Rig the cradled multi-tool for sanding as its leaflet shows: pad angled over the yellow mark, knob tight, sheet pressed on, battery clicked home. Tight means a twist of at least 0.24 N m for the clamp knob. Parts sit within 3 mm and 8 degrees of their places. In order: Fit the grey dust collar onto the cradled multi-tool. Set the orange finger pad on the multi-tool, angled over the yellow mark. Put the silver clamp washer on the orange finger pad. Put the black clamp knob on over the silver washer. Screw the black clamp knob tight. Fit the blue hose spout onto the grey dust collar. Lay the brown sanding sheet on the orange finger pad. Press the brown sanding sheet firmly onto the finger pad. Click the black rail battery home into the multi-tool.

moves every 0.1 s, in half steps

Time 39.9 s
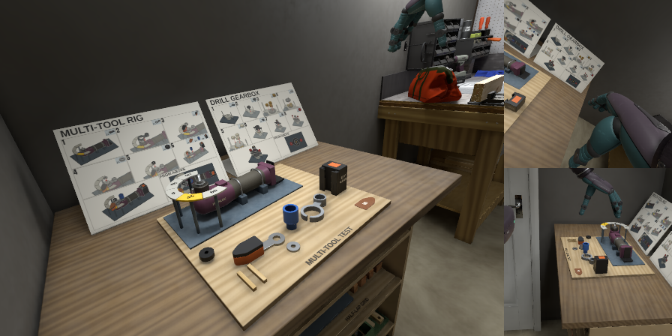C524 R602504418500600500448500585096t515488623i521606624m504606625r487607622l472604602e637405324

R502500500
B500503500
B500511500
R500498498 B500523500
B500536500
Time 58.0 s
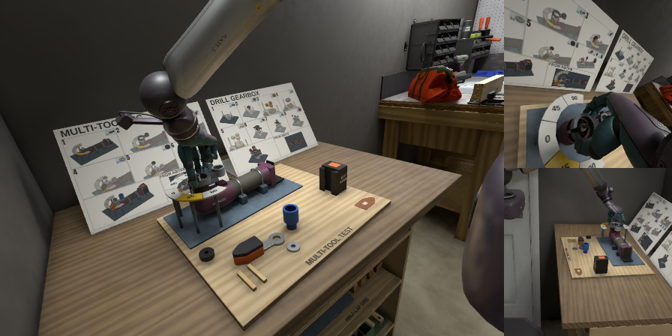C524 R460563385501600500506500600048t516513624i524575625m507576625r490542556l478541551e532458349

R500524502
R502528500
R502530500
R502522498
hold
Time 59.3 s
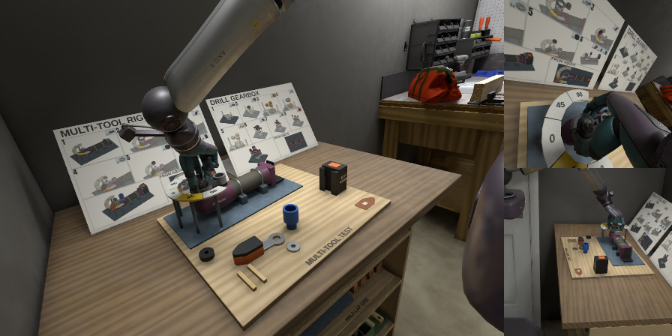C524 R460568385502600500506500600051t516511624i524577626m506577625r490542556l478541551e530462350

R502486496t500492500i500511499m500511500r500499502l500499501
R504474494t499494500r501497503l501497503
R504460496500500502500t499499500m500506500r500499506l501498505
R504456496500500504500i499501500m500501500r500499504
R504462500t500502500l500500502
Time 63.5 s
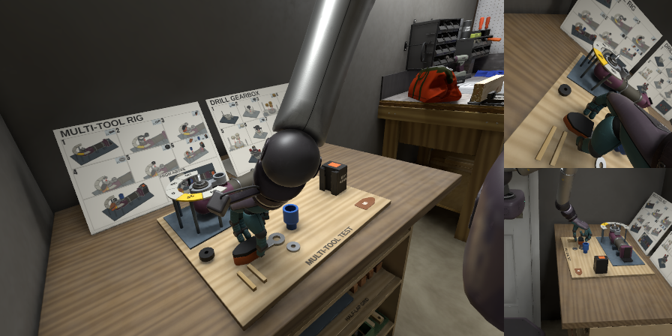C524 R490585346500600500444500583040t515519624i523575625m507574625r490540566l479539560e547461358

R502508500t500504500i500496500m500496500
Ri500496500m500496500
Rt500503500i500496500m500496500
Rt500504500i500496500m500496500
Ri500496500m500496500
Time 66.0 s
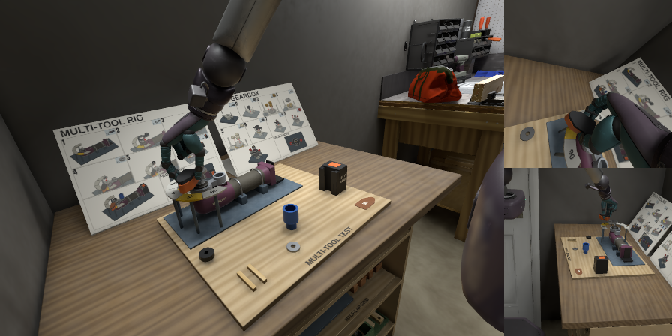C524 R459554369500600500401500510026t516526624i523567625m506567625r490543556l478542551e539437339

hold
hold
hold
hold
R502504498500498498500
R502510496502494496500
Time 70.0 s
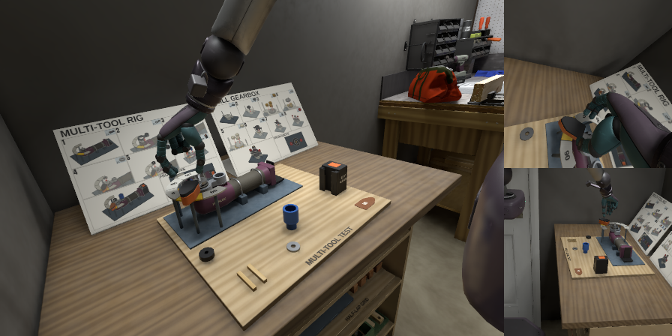C524 R459550369500600500400500506043t515518624i523575625m506575625r490540565l479540559e540436338

Rt499488501i497515502m499481487
Rt499478500i495523500m499473471r500500501l500500501
Rt500475498i494523497m500476457
Rt501482498i495515497m501488469l500499501
Rm501496485
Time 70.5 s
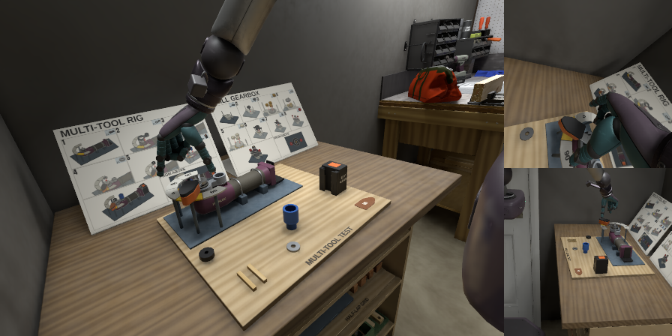C524 R459550369500600500400500506070t515490624i516605624m506544580r490540566l478539560e540436338

Rt500497499i498501499m500499494
Rm500500495
hold
hold
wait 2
R522500492500492500500t500504501i500499500e512496504
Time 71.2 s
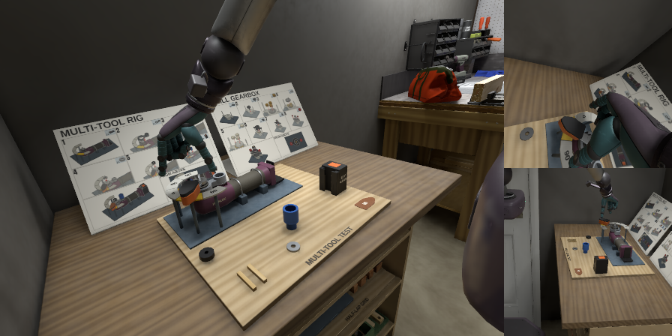C524 R459550369500600500400500506069t515488623i515601625m506543574r490540566l478539560e540436338

R544504483500484500500t500515501i500489500e530496511
R568508475500474500500t500516498e550494521
R581512469500470502500t500513495i500493498e562498527
R585518467500466502500t500511488i500491486e567502529
R587526465500466500500t501511485i501489482e565508531
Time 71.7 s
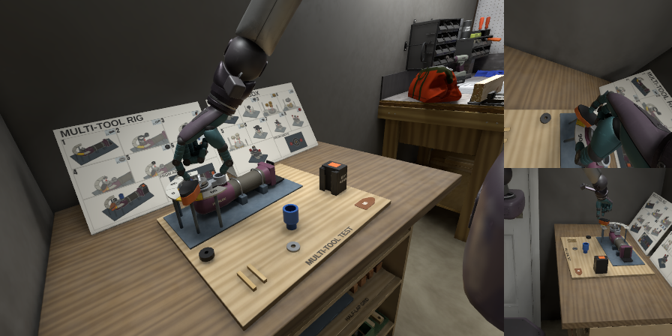C524 R471553364500600500401500489037t516511615i515582618m506543574r490540566l478539560e549435342

R583534467500466500500t501512488i501491485e559516533
R581542467500468500500t500505494i500497494e553522533
R577550469500468500500t500503498i500496499
R575556469500470500500t500502499i500498500
R572560471500470500500t500507498i501494498m500500498r500500498l501501498
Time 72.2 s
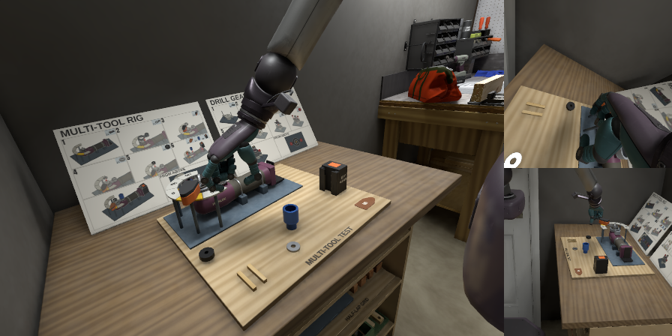C524 R486562358500600500405500469024t516520606i516575607m506543574r490540566l478539560e559439348

R572562471500472500500t500502500i500498500m500501500r500500499l501500500
R570564471500472500500t501505499i501494498m500500498r500500498l500500498
R570564471500472500500t500497501i500501501m500500501r500500501l500500501
R568564473500474500500
R568564473500474500500
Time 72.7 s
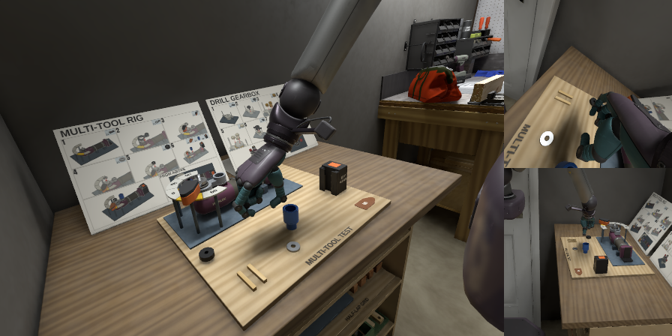C524 R499574353500600500412500452022t516521606i517572607m506543574r490540566l479539559e566447355

R568566473500474500500
R564568473500474500500
R558564477500478500500
R546556479500482500500
R532540485500488500500e502530514
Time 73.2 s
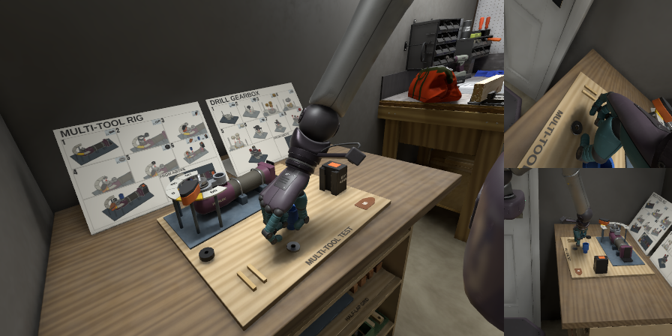C524 R509586349500600500420500439023t516520606i517573607m506543574r490540566l479539560e571457360

R520524492500492500500
hold
hold
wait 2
R500508498
R500516498
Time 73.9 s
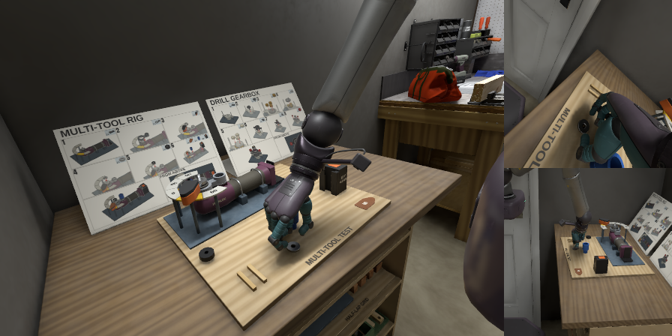C524 R511588348500600500422500437023t516520606i517573607m506543574r490540566l479539560e571459361

R500524498
R500524498t501505500i500495500
R500520500
Ri501495500
Rt500502500i500495500
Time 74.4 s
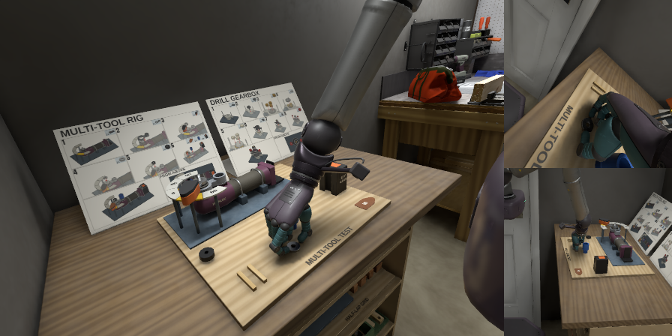C524 R511593348500600500422500437016t517525606i517568607m506543574r490540566l479539560e570463362

Rt500502500i500495500
R502500498t500502500i500495500
Rt500499500i500499500
Rt500502499i500498499m500500499r500500499l500500499
Ri500497498m500500497r500500497l500500498
Rt501504499i501496499l501500497
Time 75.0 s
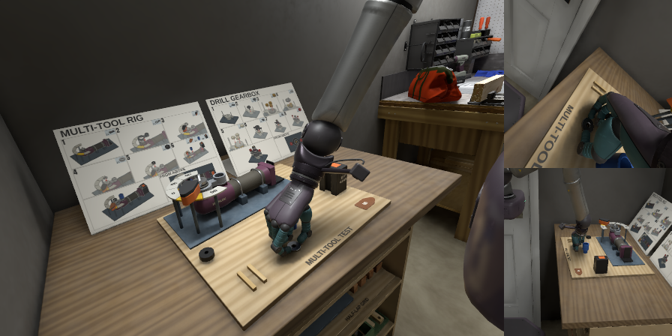C524 R511593348500600500422500437013t517526606i518565608m506543573r490540565l478539559e570463363

R502498500t500504499m500500497r500500497
R502494500i501494498m500500497r500500497l501500498
R502488498t500504498m500500497l500500498
R500482498m500500497r500500497l500500498
R500476498t500502498i501495498m500500497l500501498
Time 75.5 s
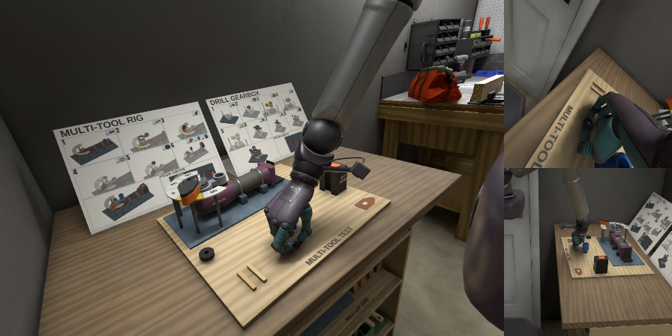C524 R511592348500600500422500438012t518527607i518565608m506544568r490540561l479539555e571462362

R500480498r500501498
Rm500501498l500501499
Rr500501499l500501499
hold
hold
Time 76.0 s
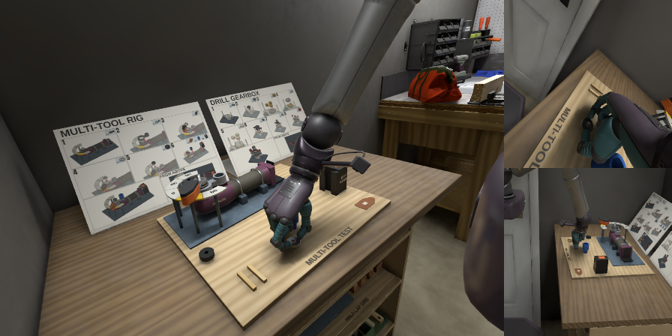C524 R511589348500600500422500438013t518527607i518565608m506545565r490541558l478541553e571460361

R496478502
R490456508500502500500
R470432521500504500500
R451418533500508498500
R429418549500512500500
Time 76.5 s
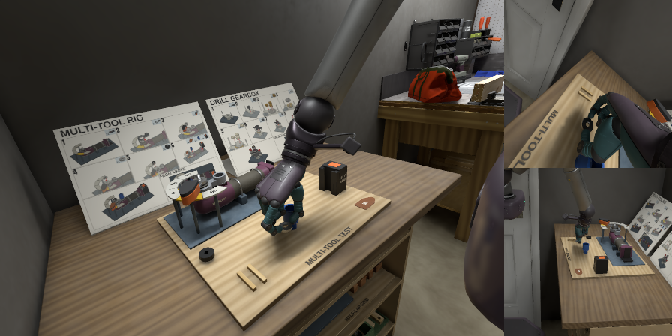C524 R506580352500600500421500439013t518527607i518565608m506545565r490541558l478541553e569453358

R411422562500514500500
R403428568500516500500e438470475
R397432572500514500500e432478477
R397432572500516500500
R395434572500516500500
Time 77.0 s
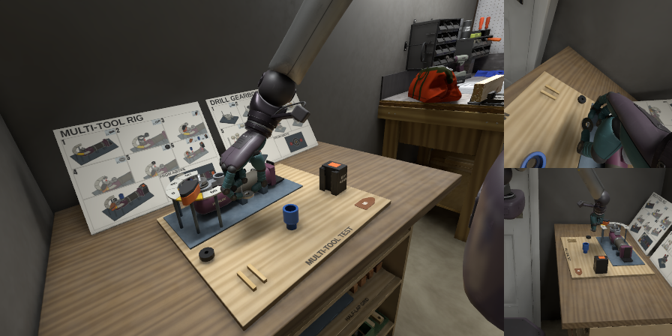C524 R488566365500600500415500447013t518527607i518565608m506545565r490541558l478541553e558447353

R395434572500516500500
R395440572500516500500
R391456574500516502500
R395474574500516502500
R411496562500514502500
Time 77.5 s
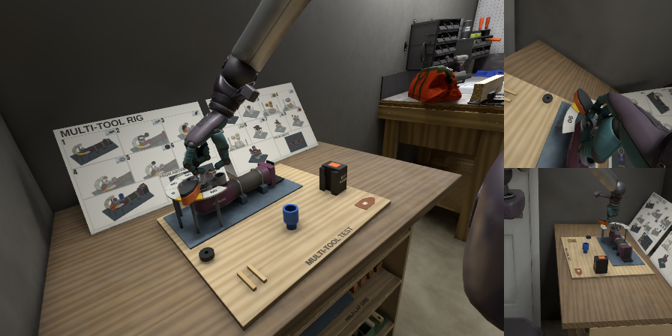C524 R467558379500600499410500457013t518527607i518565608m506545565r490541558l478541553e546450352

R435508545502510500500r500501499
R460512529502506500500t499503498i501494497l500500499
R480508516502504500500t499502499m500500499
Ri501495498
hold
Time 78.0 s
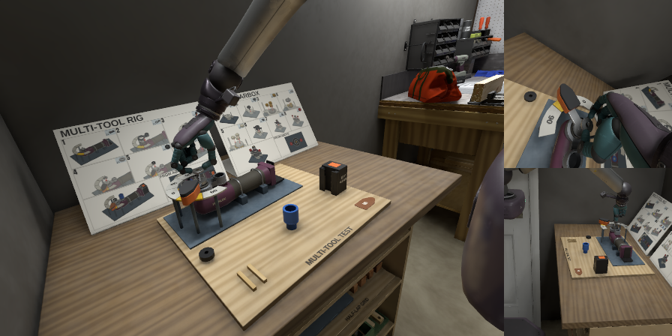C524 R460559384501600500408500460013t517527607i518565608m506545564r490542557l478541552e539456352

Rm500500501
Rl501500501
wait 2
R502502498504500502500
R500506498508500504500
R500510498
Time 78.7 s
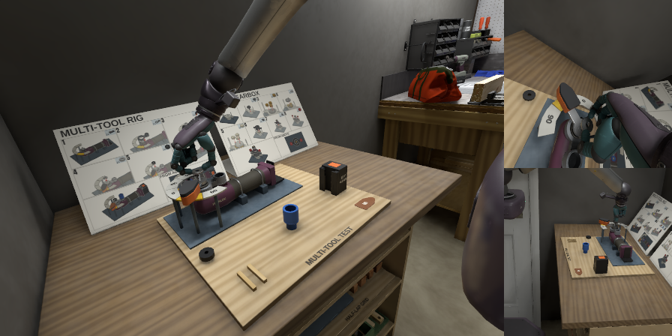C524 R460560384500600502408500460013t517527607i518565608m506545565r490542558l479541553e539456352

R502514500
R502518500
R502520500
R502520500
R502518498
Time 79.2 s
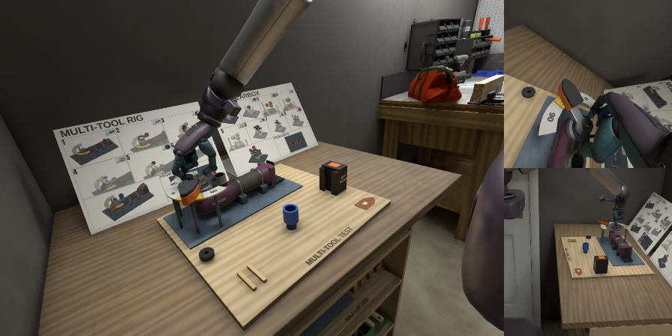C524 R460564384499600503408500460013t517527607i518565608m506545565r490542558l479541553e539458353

R502514498
hold
hold
hold
hold
R504498498t500501499i500497499
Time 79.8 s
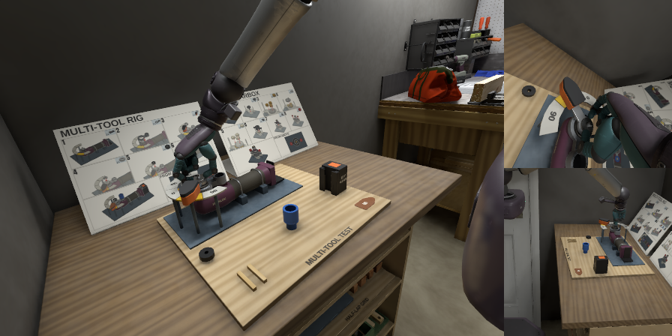C524 R459565384499600503408500460013t517527607i518565608m506545565r490542558l479541553e539459354

R502496498t501500500i500499500
Rt500498500i500502500
R502492500t499495500i500505500
R502474500498500500500t499494500i499508500m500499502r500500502l500500502
R502452500m500499505r500500503l500499502
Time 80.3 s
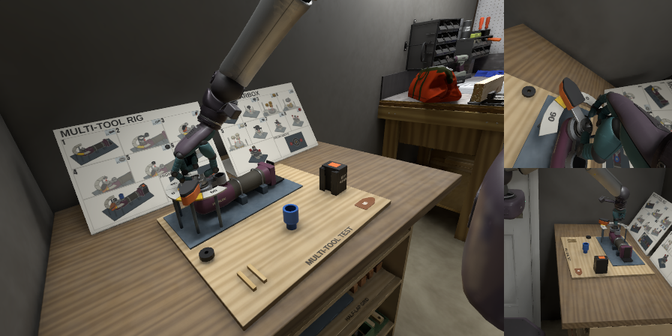C524 R459564384499600503408500460020t517522607i518570608m506544566r490542558l479541553e539459354

R502430500496500498500t500499499i499503499m500500506r500499504l501497503e498464482
R502420500494500498500m500500506r499500503l500498503e498462478
R502436498r499500503l500499503
Rr500500502
Rm500500501r500500502l501500502
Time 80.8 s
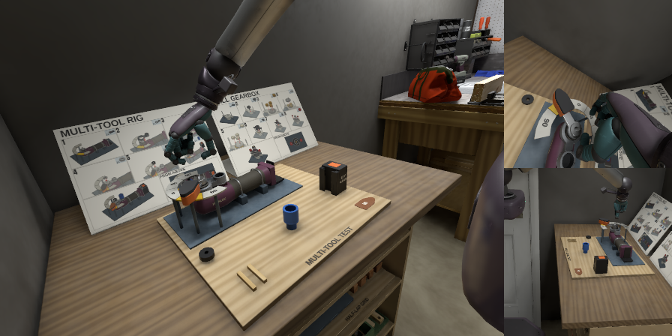C524 R459553384500600500408500460022t517521606i517573607m506544573r490541563l478539558e539452350

Rm500500501r500500502
Rl500500501
Rr500499501
hold
Rt500498504i500503506m500500504
Rt501490513i501513515m499505522
Rt500478517i503525516m499528543
